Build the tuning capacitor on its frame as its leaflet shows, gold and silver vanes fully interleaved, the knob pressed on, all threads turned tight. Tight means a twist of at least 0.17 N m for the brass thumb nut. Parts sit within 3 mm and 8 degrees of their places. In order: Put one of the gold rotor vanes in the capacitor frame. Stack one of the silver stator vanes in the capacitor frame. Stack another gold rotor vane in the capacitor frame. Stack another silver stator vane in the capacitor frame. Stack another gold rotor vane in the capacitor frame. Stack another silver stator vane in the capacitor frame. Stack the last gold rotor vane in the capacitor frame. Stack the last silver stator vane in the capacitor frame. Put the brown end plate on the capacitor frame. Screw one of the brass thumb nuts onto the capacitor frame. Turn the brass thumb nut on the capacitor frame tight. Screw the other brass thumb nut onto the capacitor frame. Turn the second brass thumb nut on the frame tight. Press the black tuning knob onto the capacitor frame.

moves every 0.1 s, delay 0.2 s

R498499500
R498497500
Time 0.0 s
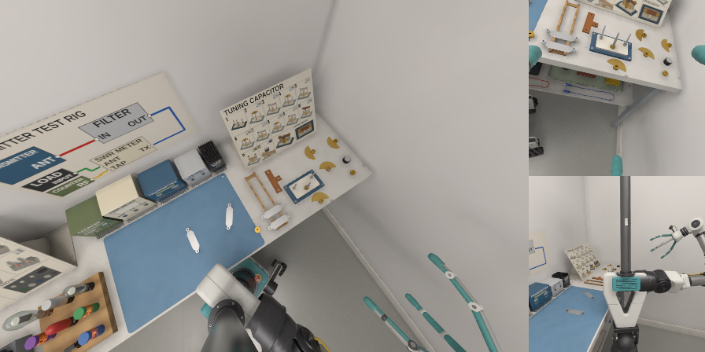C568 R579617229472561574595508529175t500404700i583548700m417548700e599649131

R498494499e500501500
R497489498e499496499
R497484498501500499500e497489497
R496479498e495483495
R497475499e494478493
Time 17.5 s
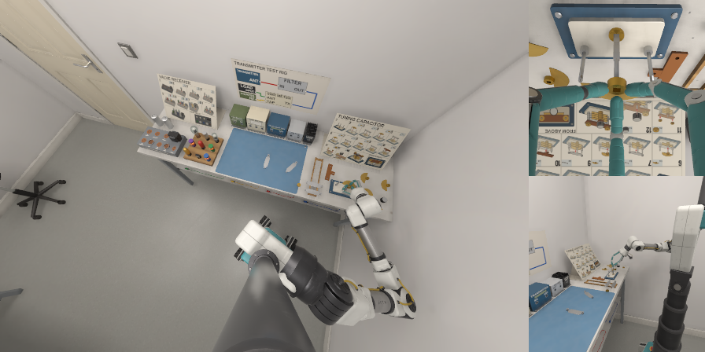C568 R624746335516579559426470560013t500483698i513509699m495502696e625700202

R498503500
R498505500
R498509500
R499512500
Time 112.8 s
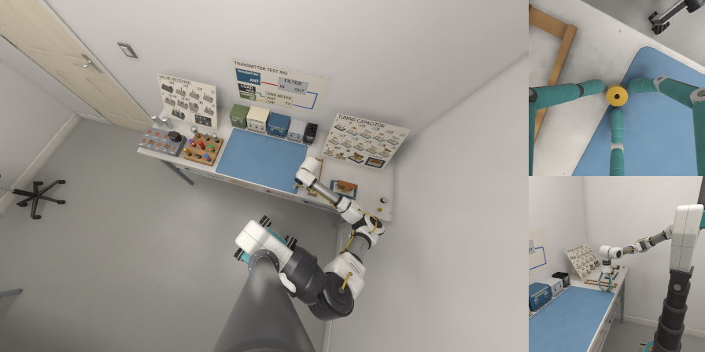C568 R554771342500600500406500533033t500477699i520511699m480512700e609698269

hold
Rt500504500i496498500m505497500
hold
Rt500504500i496498500m505497500
Rt500504500i496498500m505497500
Rt500504500i496498500m505497500
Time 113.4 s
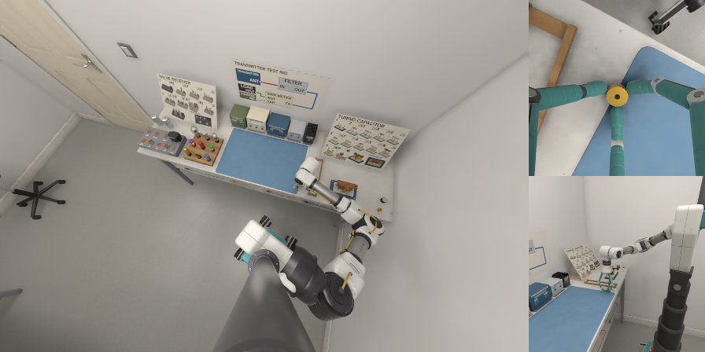C568 R554771342500600500406500533024t500481699i516509699m485509700e609698269

Rt500500501i499499500m502499499
Rt500506498i491495497m509494496
Rt500512495i483491493m517490492
Rt500517494i478488491m522488491
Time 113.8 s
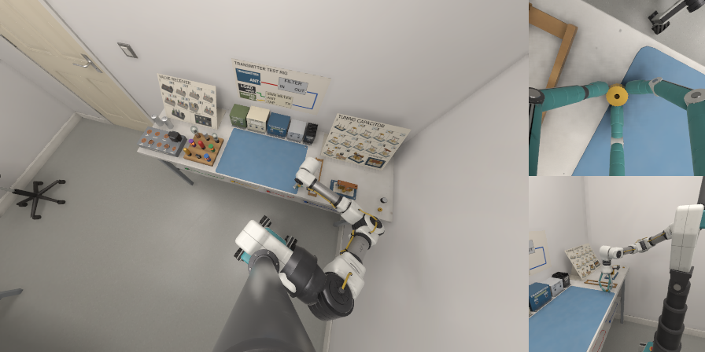C568 R554771342500600500406500533021t500483700i515508700m486508700e609698269

hold
R499494500t500515495
R500484500
R510474499500499500500
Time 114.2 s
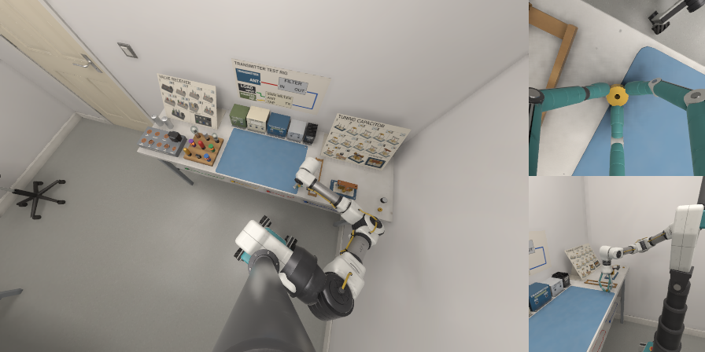C568 R554770342500600500406500533019t500485699i514508699m487508699e610698269

R527468497500498500500
R545469495499493500500
R556471494499484500500
R562473494500473500500
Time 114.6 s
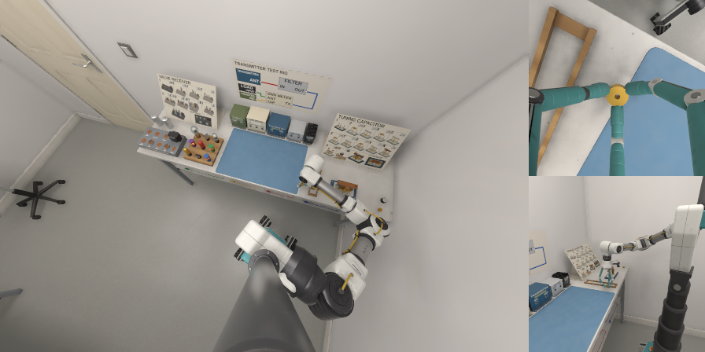C568 R562761341500600500405500530019t500485699i514508699m487508699e616692266

R563474495500464500500
R564475494500459500500
R564476495500456499500e524468475
R565480495500455499500
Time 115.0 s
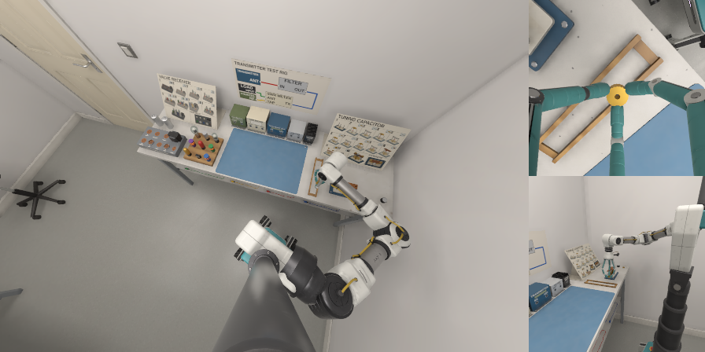C568 R585752340500600500400500491019t500485699i514508699m487508699e626682257

R565486494500455499500
R566492494499455500500
R567497493500455500500
R566500494500456499500
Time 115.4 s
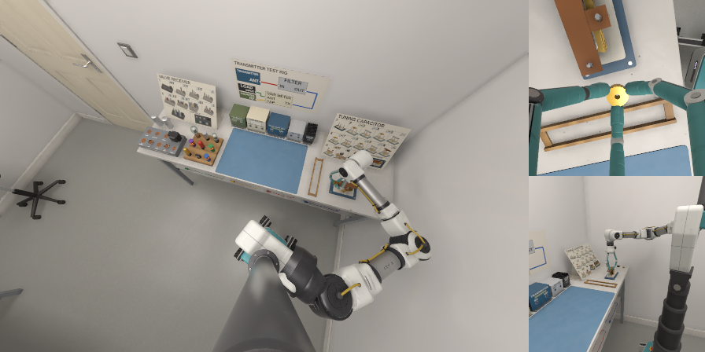C568 R609746338500600500420500440019t500485699i514508699m487508699e632672249

R563502494500457499500
R552505495500463499500
R535509497500472499500
R517509498500482499500
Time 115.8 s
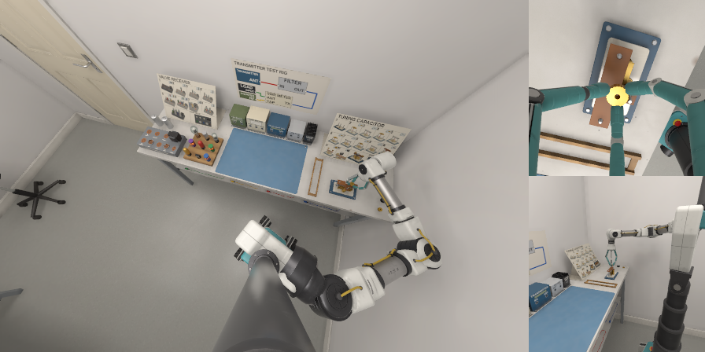C568 R632747336500600500461499408019t500485699i514508699m487508699e634669245

R505505499
hold
hold
hold
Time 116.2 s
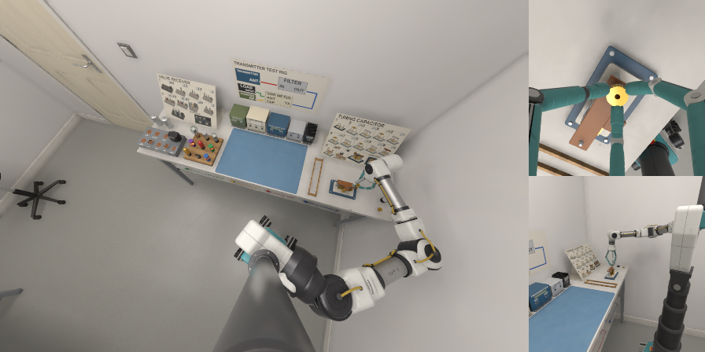C568 R637750336500600499476500403019t500485699i514508699m487508699e634670244

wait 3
R498498500
Rt500514495i479487490
hold
hold
R498501500
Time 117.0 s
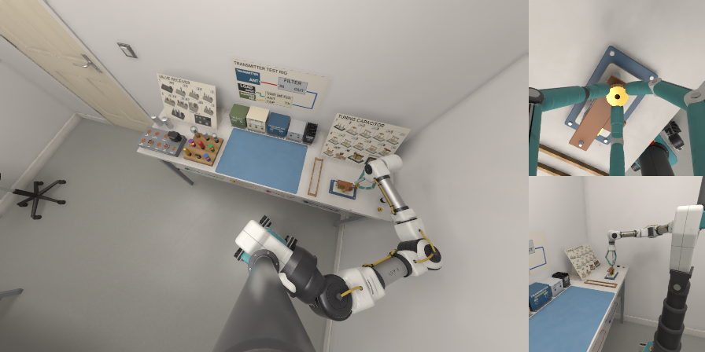C568 R637750336501600500476500403019t500484699i514508699m487508699e634670244

R498504500
R498506500
R498506500500501500500
R498503500501507500500
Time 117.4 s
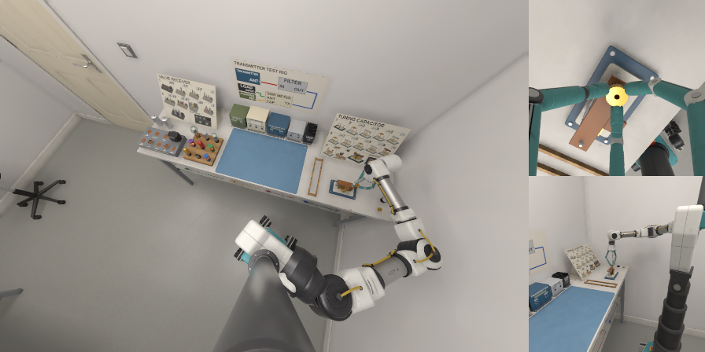C568 R636751336501600500476500403019t500484699i514508699m487508699e634670245

R498501500501517500500e500500500
R498499500500535500500i478489491
R499499500500550500500t500509497i484493494m513491495
R499499500500560500500
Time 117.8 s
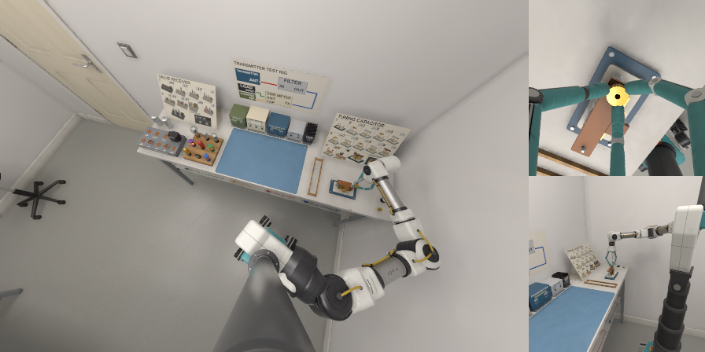C568 R636753336500600500463500407019t500484698i515507699m488509699e633671245

R499499500500563500500i483493494
R499499500500564500500e499505500
R499499500500565500500
R499499499500565500500
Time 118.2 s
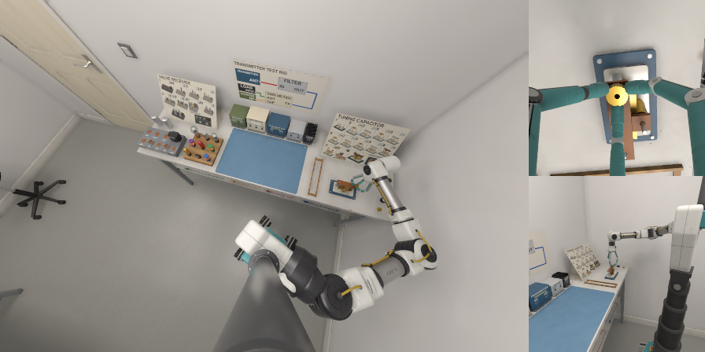C568 R636753336500600500411500455019t500484698i515508699m487508699e633674245

R499499499500565500500
R499499499500564500500
R499499499500564500500e498507500
R498499499500565500500
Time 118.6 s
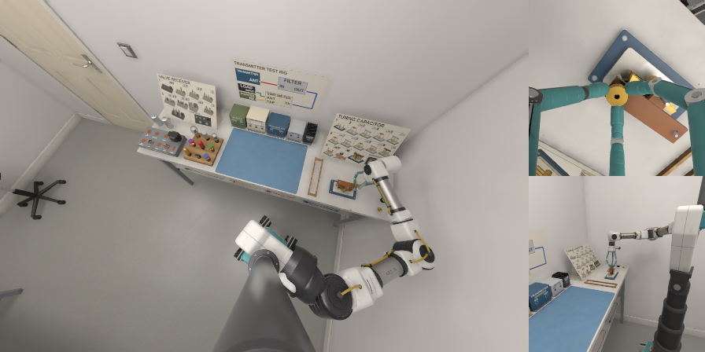C568 R637752336500600500406500533019t500484698i514508699m487508699e632676244

R498499499500565500500t500511497i483492494m515491494
R498499499500565500500m516490494
R498499499500564500500e498507500
R498499499500564500500t500513496i481490492m519489492
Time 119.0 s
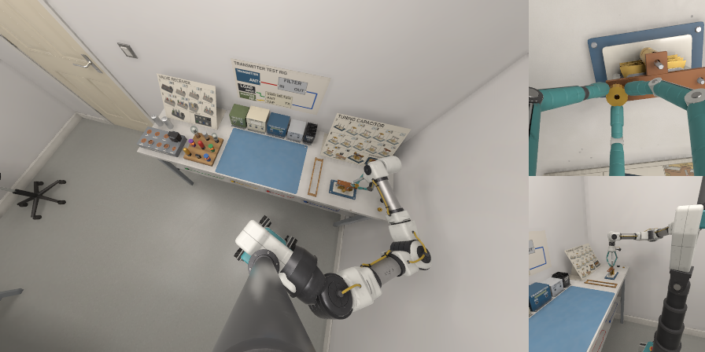C568 R637753336500600500459500591019t500484698i514508699m487508699e631679244

R497499499500564500500t500514495i479489491m521488491
R497499499500565500500
R497499499500565500500m521487491e497508501
R497499500500565500500
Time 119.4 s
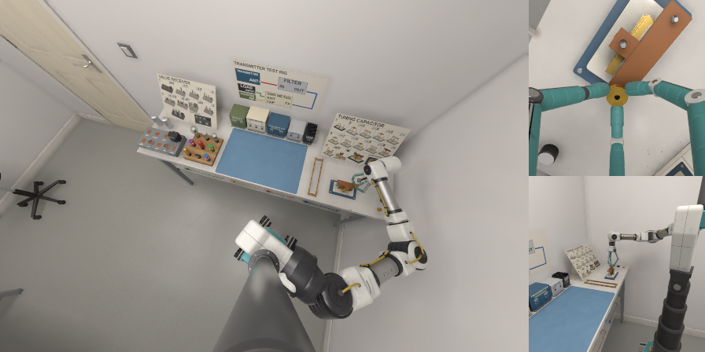C568 R637753336500600500527500596019t500485698i514508699m487508700e631681244

R497499500500564500500
R497499500500564500500
R497499500500564500500
R498499500500565500500e495511502
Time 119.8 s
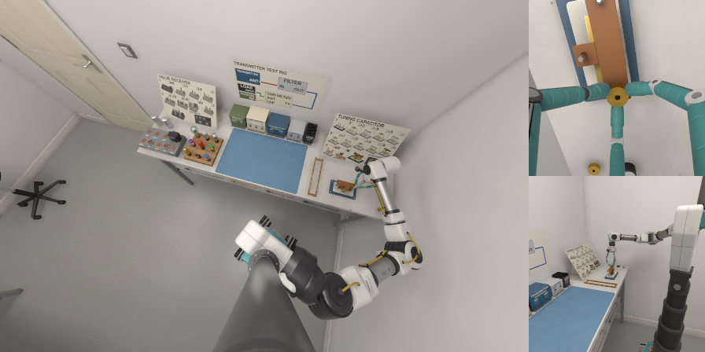C568 R636753336500600500592500538019t500485698i514509699m487508700e629686244

R497499500500565500500
R498499500500565500500
R498499500500561500500
R498499500500542500500e496507501
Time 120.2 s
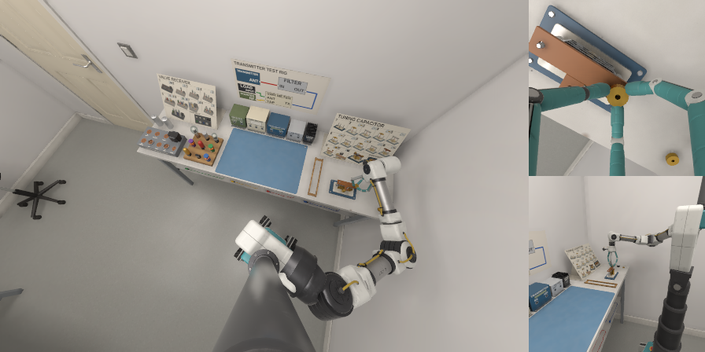C568 R636753336500600500592500460019t500485698i514509699m487508699e627690245

hold
R498499500500506500500
hold
hold
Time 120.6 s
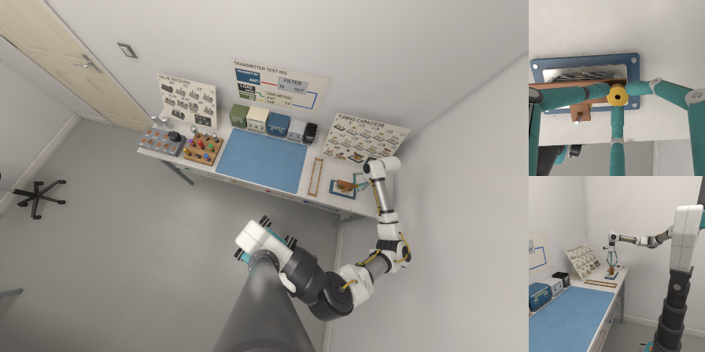C568 R636753336500600500564500423019t500485698i514508699m487508699e626692245

R498499500500498500500t500510497i483491494m516490494
R498499500500496499500t500503499i494497498m505497498
R498499500500494499500t500499500i501500500m499500500
R498499500500492500500t500499500i501500500m499501500
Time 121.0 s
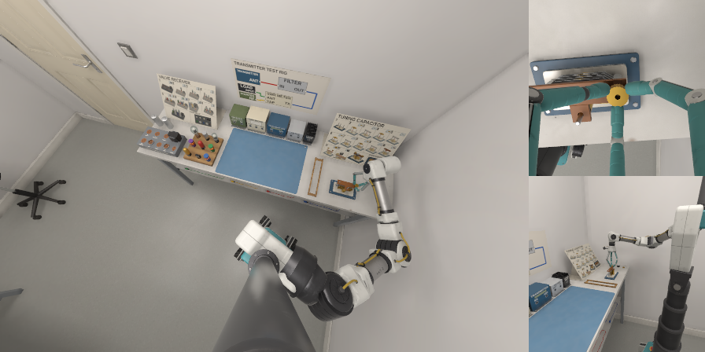C568 R636753336500600500564500423019t500485698i514509699m487508699e626692245

R498499500500488500500t500498500i501500500m499501500
R498499500500481500500t500498500i502500500m499501500
R498498500500466500500t500497500i502501500m498501500
R499498500500450500500t500499500
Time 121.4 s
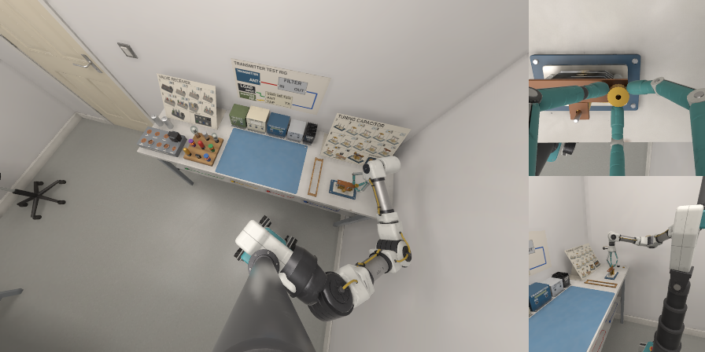C568 R636753336500600500573500432024t500482698i517510699m485510700e626691245

R500498500501439500500e507487497
R499499499500436500500t500500501m497501500
R499498499500435500500
R498498500500435500500t500498501i501500500
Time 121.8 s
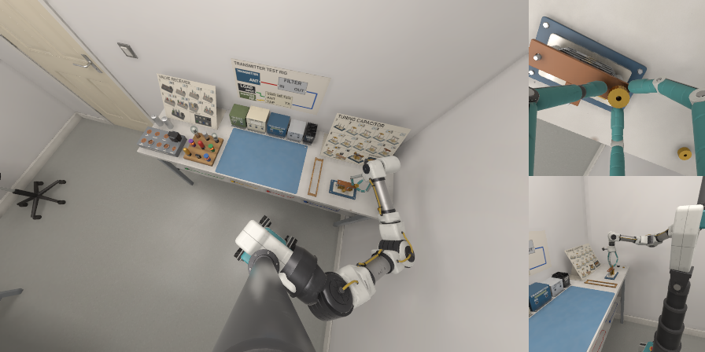C568 R636753336500600500599500486028t500481698i518511699m483511700e628687244

R499499500500434500500t500498500e506487499
R499498500500434500500t500498500
R499498499500434500500
R499498500500435500500
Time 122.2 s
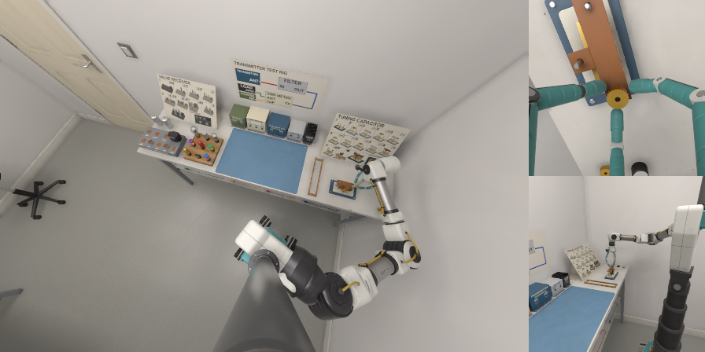C568 R636753336500600500578500563031t500479699i519511699m481511700e630683244

R499499500500435500500
R499498500500435500500
R499499500500434500500e503489501
R498499499500434500500
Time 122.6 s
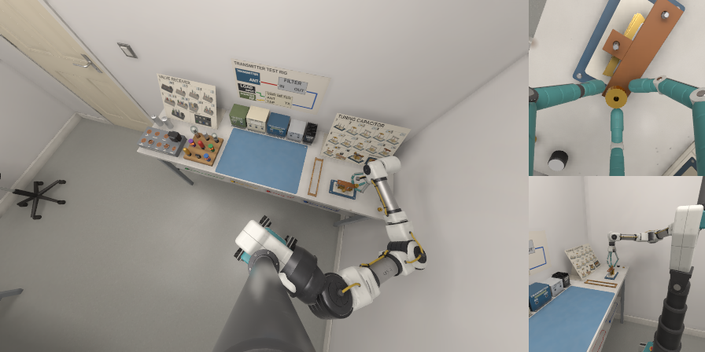C568 R636753336500600500508500600032t500478699i519511699m481511700e631680244

R499498499500434500500
R499499499500435500500
R499499500500435500500
R498498500500435500500
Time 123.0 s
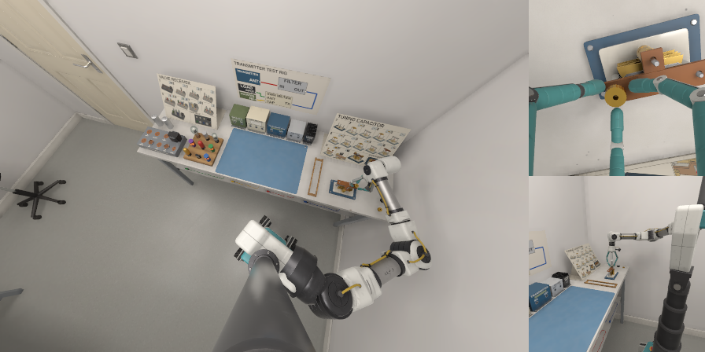C568 R636753336500600500432500574032t500478699i519511699m481511700e632677244

R498498500500434499500e503490501
R498498500500434499500
R499499500500434500500
R499499499500435500500
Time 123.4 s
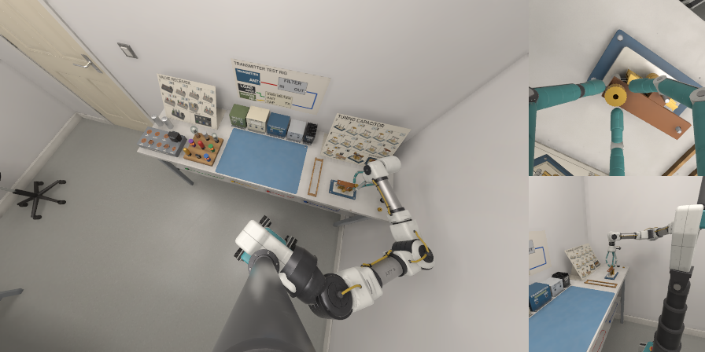C568 R636753336500600500400500501032t500478699i519511699m481511700e633674244

R499498500500435500500
R498498500500434500500
R498498500500434500500e501493501
R498499500500438500500
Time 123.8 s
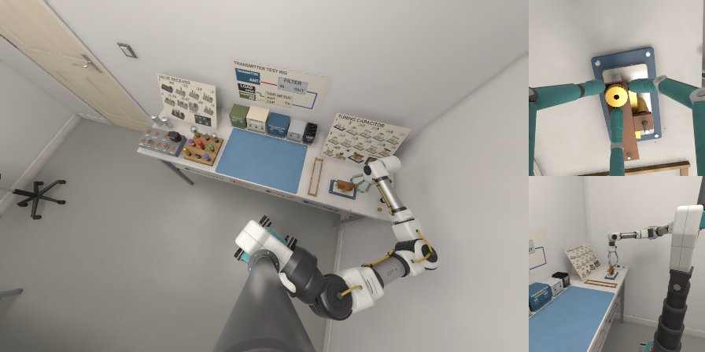C568 R637752336500600500430500428032t500478699i519511699m481511700e633672244

R499499500500457500500
R499499499
hold
hold
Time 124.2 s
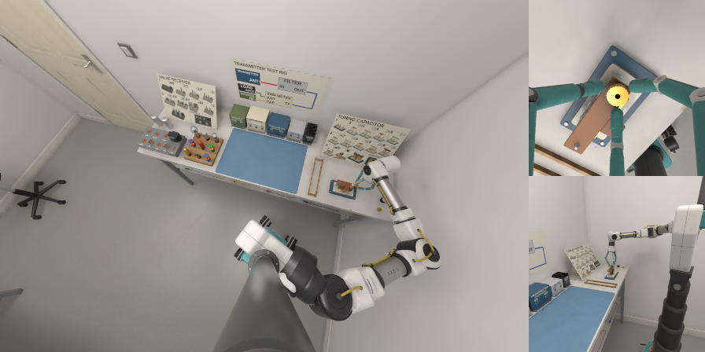C568 R636753336500600500489500401032t500478699i519511699m481511700e634670245

hold
R498498500501501500500t500504500i496498500m505497500
R498499500500503500500
R498499500500504500500t500504500i496498500m505497500
R498499500500504500500t500504500i496498500m504497500
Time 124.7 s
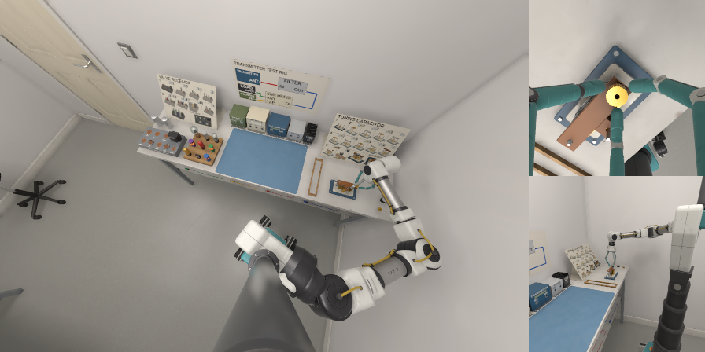C568 R636753336500600500491500400026t500481699i517510699m483510700e634670244

R498499500500506500500t500501500i499499499m502499499
R499499499500510499500t500507498i489494496m510494496
R499499499500527499500t500514495i480489492m519489492
R499498500500545500500t500519493i475487490m524486489e500501500
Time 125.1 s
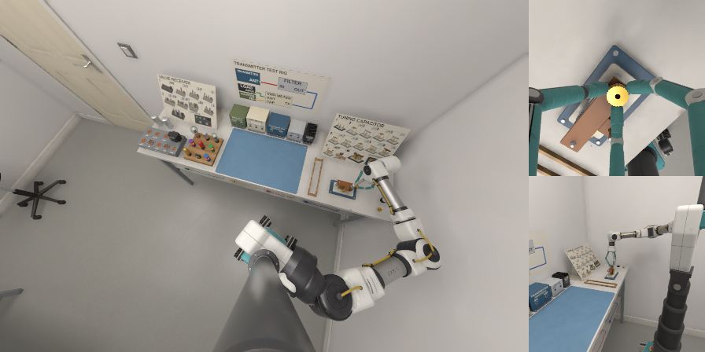C568 R636753336500600500485500401022t500483700i516509700m486508700e634671245

R499498500500558500500m523485489
R499498499500562500500
R498498499500563500500t500517494
R498498499500563500500
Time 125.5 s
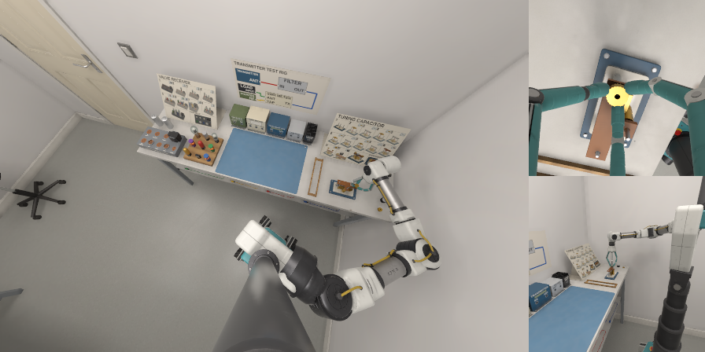C568 R636753336500600500435500424019t500484699i515508699m488508699e633672244

R498498499500563500500
R498498499500563500500e499504501
R498498499500564500500
R498498499500564500500
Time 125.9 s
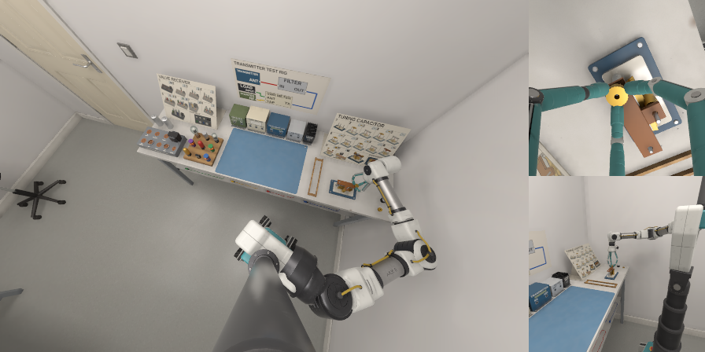C568 R636753336500600500400500492019t500484699i514507699m487508699e633674244

R498498499499564500500
R498498499499563500500
R497498499500563500500
R497498499500563500500e498507499
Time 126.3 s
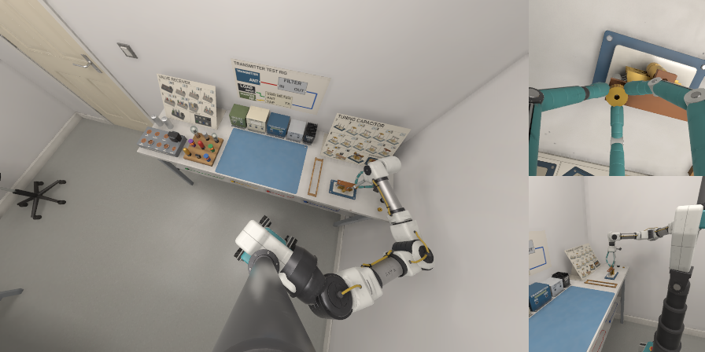C568 R636753336500600500424500565019t500484699i514508699m487508699e632677244

R497498499500563500500
R497498499500563500500
R497498500500563500500
R497498500500563500500
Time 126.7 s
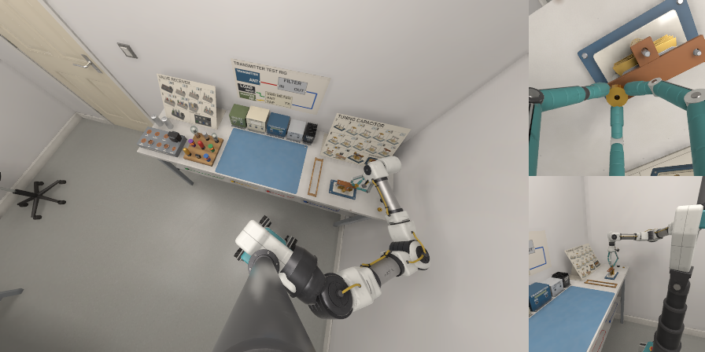C568 R636753336500600500493500600019t500484699i514508699m487508699e631680244

R497498500500564500500e497507501
R497498500500561500500
R497498500500549500500
R497498500500535500500
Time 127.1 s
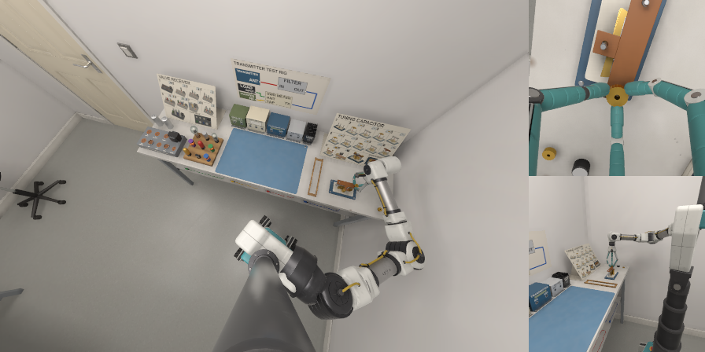C568 R636753336500600500565500576019t500485698i514508699m487508699e630683244

R497498500500525500500i476488490
R497498500500522500500
R498498500500521500500
R498498500500523500500
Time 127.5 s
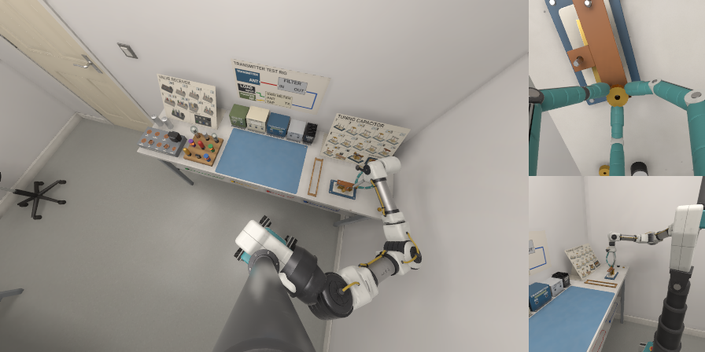C568 R636753336500600500592500540019t500485698i514508699m487508699e629685244

R498498500500535500500
R498498500500547500500e497507501
R498498500500544500500
R498498500500534500500
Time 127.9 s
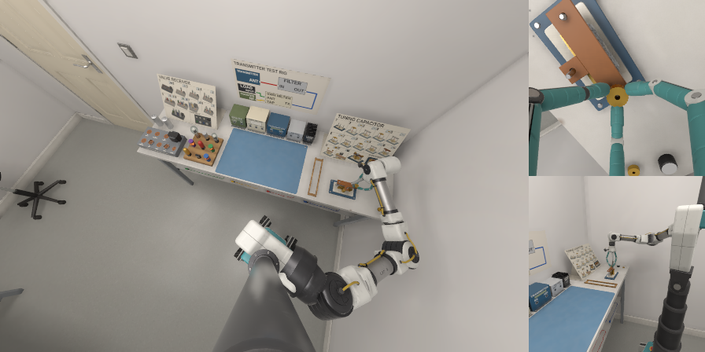C568 R636753336500600500600500505019t500485698i514508699m487508699e628688244

R498498500500525499500
R498498500500522499500
R498498500500521500500
R498498500500523500500
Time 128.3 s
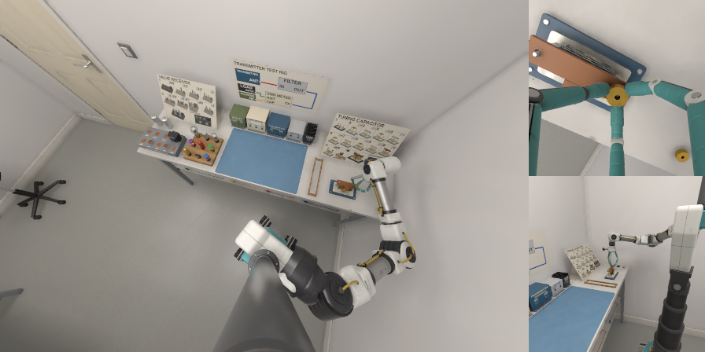C568 R636753336500600500593500463019t500485698i514508699m487508699e627689245

R498498500500535500500e498504501
R498498500500545500500
R498498500500537500500
hold
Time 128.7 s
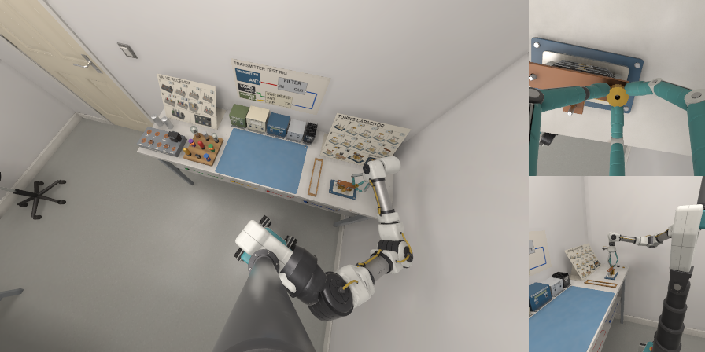C568 R636753336500600500574500433019t500485698i514508699m487508699e626691245

hold
hold
hold
R498498500500498500500t500508497i488494495m512492495
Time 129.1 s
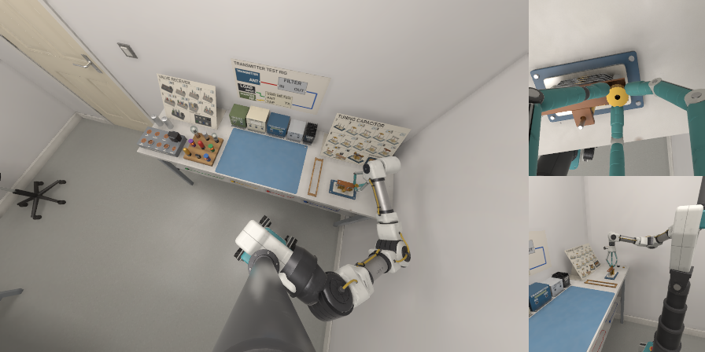C568 R636753336500600500555500417019t500485698i514508699m487508699e625692245

R498498500500496500500t500501500i500500501m500500501
R498498500500494500500t500499500i501500500m499500500
R498498500500492500500t500498500i501500500m499500500
R499498499500488500500t500498500i501500499m499500499
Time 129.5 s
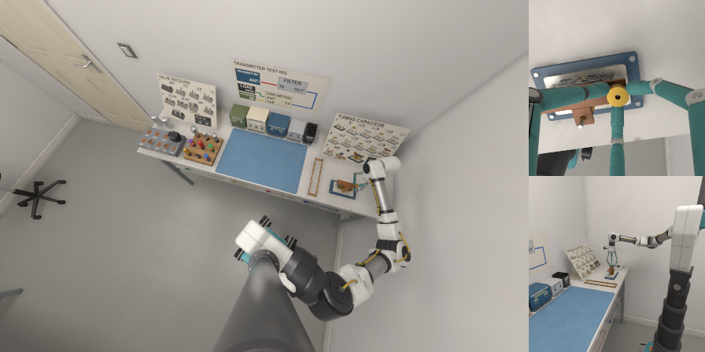C568 R636753336500600500559500419022t500484699i516510700m485509700e626692245

R499499499500482500500t500497500i501501500m498501500
R499499500500467500500t500498500i502501500m498501500
R498499500500452500500e506489497
R499498500500443500500m498501500
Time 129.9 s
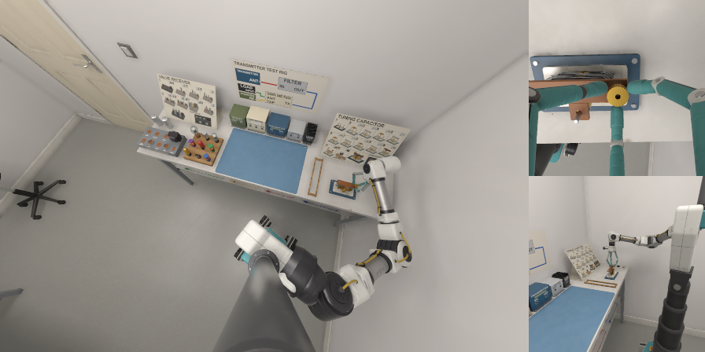C568 R636753336500600500576500435027t500480699i517511699m484510700e626691245

R499498499501440500500t500499501m498501500
R499498499500439500500t500498501i501500500
R499498500500438500500
R498499500500438500500t500499500m499500500e505488499
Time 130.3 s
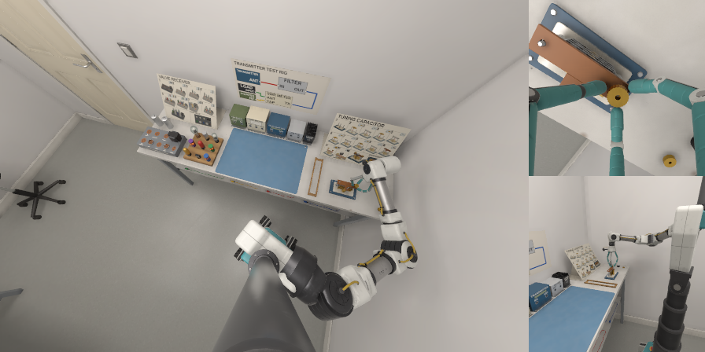C568 R636753336500600500600500501030t500479699i519511700m481511700e628687244

R499499500500438500500
R499499499500438500500
R499498499500438500500
R499498500500438500500
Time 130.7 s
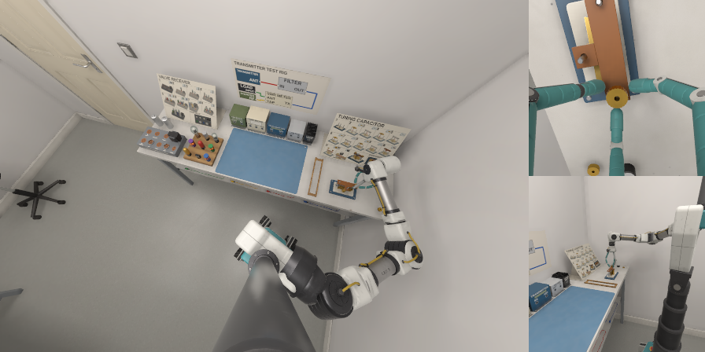C568 R636753336500600500571500571032t500478699i519511700m481511700e630683244

R498499500500438500500e504489500
R498499500500438500500
R498498500500438500500
R498499500500438500500
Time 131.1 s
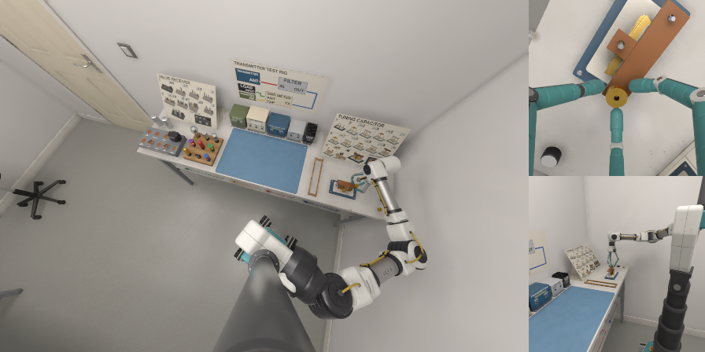C568 R636753336500600500501500600032t500478699i519511700m481511700e631679244

R499498500500438500500
R499499499500438500500
R499498499500438500500e502492500
R499498500500438500500
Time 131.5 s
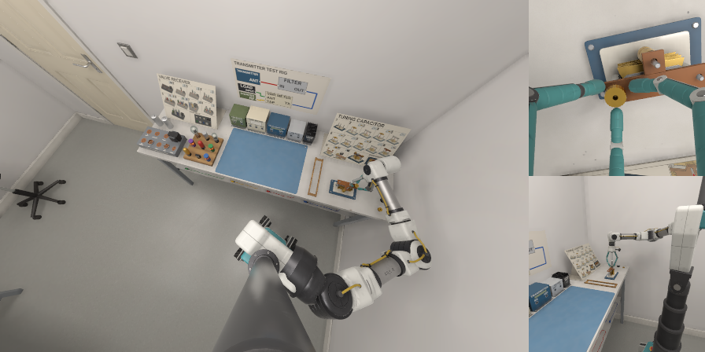C568 R636753336500600500431500572032t500478699i519511700m481511700e632677244

R499498500500438500500
R498499500500438500500
R498499500500438500500e502492500
R498499500500438500500
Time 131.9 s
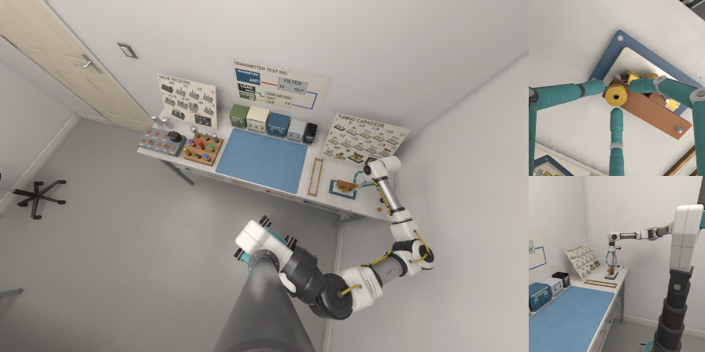C568 R637753336500600500400500504032t500478699i519511700m481511700e633675244

R499498499500438500500
R499499499500438500500
R499498500501438500500
R498499500500438500500e501494500
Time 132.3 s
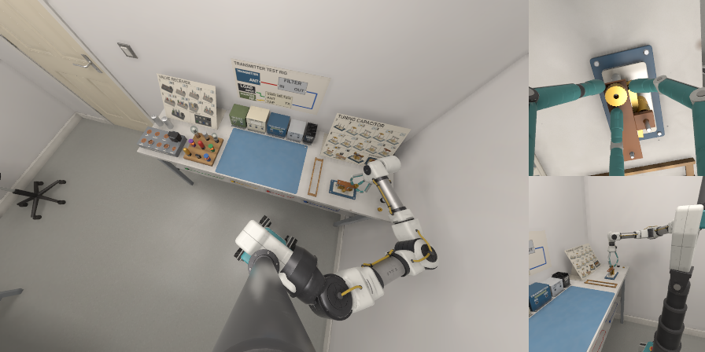C568 R637753336500600499426499433032t500478699i519511700m481511700e633672244

R498498500500442500500
R498498500500459500500
hold
hold
